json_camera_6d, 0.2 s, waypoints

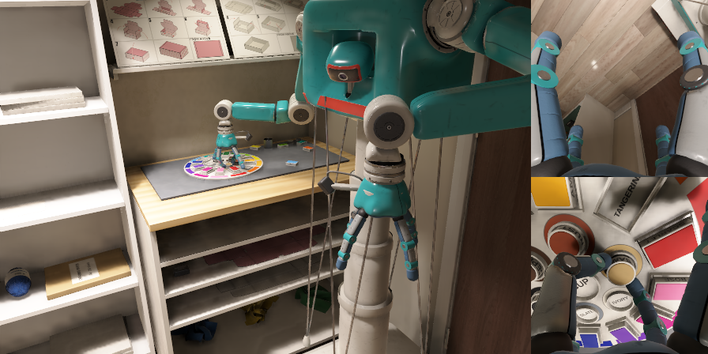R -147 -52 1618, 4 93 36, -72 27 -63, 25, tips 0 -20 123, 90 0 113, 0 19 124, -90 0 114. L 184 119 665, 4 94 35, -44 -30 85, 126, tips 0 73 123, 73 0 123, 0 -73 123, -73 0 123. Base. Camera 550, -4 -94 -35
{"right": {"position": [-0.147, -0.052, 1.618], "rotation": [0.689, 0.234, -0.686, -0.724, 0.272, -0.634], "gripper": 0.025, "thumb": [0.000, -0.020, 0.123], "index": [0.090, 0.000, 0.113], "middle": [0.000, 0.019, 0.124], "ring": [-0.090, 0.000, 0.114]}, "left": {"position": [0.184, 0.119, 0.665], "rotation": [-0.897, 0.188, -0.401, -0.441, -0.300, 0.846], "gripper": 0.126, "thumb": [0.000, 0.073, 0.123], "index": [0.073, 0.000, 0.123], "middle": [0.000, -0.073, 0.123], "ring": [-0.073, 0.000, 0.123]}, "base": [0.000, 0.000, 0.000]}

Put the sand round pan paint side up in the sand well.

{"right": {"position": [-0.146, -0.057, 1.617], "rotation": [0.689, 0.234, -0.686, -0.724, 0.272, -0.634], "gripper": 0.030, "thumb": [0.000, -0.023, 0.123], "index": [0.091, 0.000, 0.113], "middle": [0.000, 0.022, 0.124], "ring": [-0.090, 0.000, 0.113]}, "left": {"position": [0.184, 0.119, 0.665], "rotation": [-0.897, 0.187, -0.401, -0.441, -0.300, 0.846], "gripper": 0.126, "thumb": [0.000, 0.073, 0.123], "index": [0.073, 0.000, 0.123], "middle": [0.000, -0.073, 0.123], "ring": [-0.073, 0.000, 0.123]}, "base": [0.000, 0.000, 0.000]}
